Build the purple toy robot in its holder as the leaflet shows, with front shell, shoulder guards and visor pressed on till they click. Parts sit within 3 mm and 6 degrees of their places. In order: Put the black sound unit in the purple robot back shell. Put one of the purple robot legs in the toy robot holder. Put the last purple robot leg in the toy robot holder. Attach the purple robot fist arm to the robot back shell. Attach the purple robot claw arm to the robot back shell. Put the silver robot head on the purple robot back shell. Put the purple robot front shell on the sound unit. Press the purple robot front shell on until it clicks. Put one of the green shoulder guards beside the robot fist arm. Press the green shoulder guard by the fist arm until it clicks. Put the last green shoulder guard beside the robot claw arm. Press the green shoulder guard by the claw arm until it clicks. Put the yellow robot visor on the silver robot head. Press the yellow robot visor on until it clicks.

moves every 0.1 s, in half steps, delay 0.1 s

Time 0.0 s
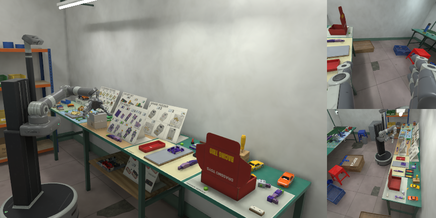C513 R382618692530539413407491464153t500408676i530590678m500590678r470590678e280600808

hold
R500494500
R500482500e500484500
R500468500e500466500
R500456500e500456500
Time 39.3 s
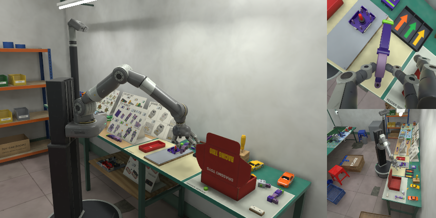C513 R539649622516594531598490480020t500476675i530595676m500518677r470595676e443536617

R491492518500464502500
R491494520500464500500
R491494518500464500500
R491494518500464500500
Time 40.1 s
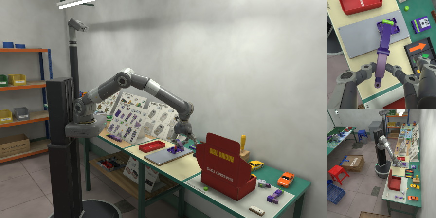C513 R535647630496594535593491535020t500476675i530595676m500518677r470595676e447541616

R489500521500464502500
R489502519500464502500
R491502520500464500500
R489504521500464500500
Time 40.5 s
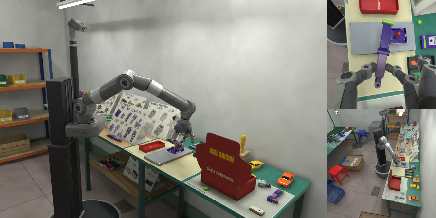C513 R532647634486594532579491560020t500476675i530595676m500518677r470595676e450544618

R489504521500466502500
R489504521500466500500
R489506521500464500500
R489506519500464502500
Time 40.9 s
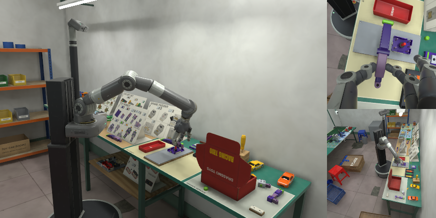C513 R529648638478594527560491579020t500476675i530595676m500518677r470595676e452546621

R491506520500464502500
R489508521500464500500
R487506521500464500500
R489506521500464500500
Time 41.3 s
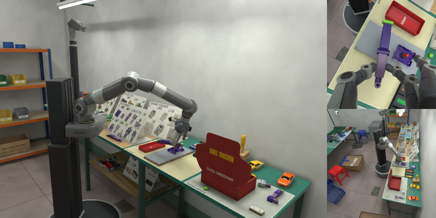C513 R527650643471594521536491593020t500476675i530595676m500518677r470595676e455548624

R491508522500464500500
R489510519500464502500
R489510519498464502500
R489510519498464500500
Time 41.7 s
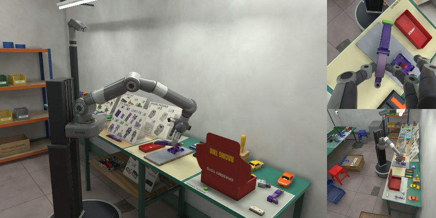C513 R524652647466593512508491599020t500476675i530595676m500518677r470595676e457549629

R489510521500464500500
R489512519500466500500
R489514517500466500500
R491512518500464500500
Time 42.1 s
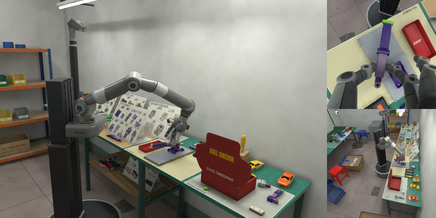C513 R522654651465594502481491598020t500476675i530595676m500518677r470595676e458549633

R491512518500464500500
R491514518500464500500e503502510
R491516516500464500500
R491518512500464500500
